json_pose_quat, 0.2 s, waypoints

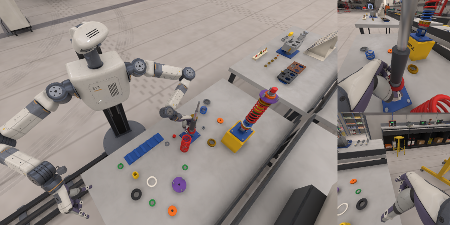R 595 -272 195, 20 57 -80, 94 -34 0, 72, tips 15 -12 123, 15 106 124, 6 43 74, -10 40 66, -21 39 60. L 475 392 85, 63 11 -77, 17 -99 0, 36, tips 15 -12 125, 15 -83 125, 6 -44 74, -10 -40 66, -22 -39 59. Base. Camera 852 -33 987, -51 32 -80, 51 86 3
{"right": {"position": [0.595, -0.272, 0.195], "rotation": [0.183, -0.776, -0.545, -0.260], "gripper": 0.072, "thumb": [0.015, -0.012, 0.123], "index": [0.015, 0.106, 0.124], "middle": [0.006, 0.043, 0.074], "ring": [-0.010, 0.040, 0.066], "little": [-0.021, 0.039, 0.060]}, "left": {"position": [0.475, 0.392, 0.085], "rotation": [0.029, -0.936, -0.080, -0.340], "gripper": 0.036, "thumb": [0.015, -0.012, 0.125], "index": [0.015, -0.083, 0.125], "middle": [0.006, -0.044, 0.074], "ring": [-0.010, -0.040, 0.066], "little": [-0.022, -0.039, 0.059]}, "base": [0.000, 0.000, 0.000]}

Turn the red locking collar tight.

{"right": {"position": [0.594, -0.272, 0.196], "index": [0.016, 0.106, 0.124], "middle": [0.006, 0.044, 0.074]}, "left": {"position": [0.476, 0.394, 0.084], "rotation": [-0.006, -0.940, 0.016, -0.341], "gripper": 0.033, "thumb": [0.015, -0.016, 0.125], "index": [0.015, -0.082, 0.125], "middle": [0.006, -0.043, 0.074], "little": [-0.021, -0.039, 0.059]}}
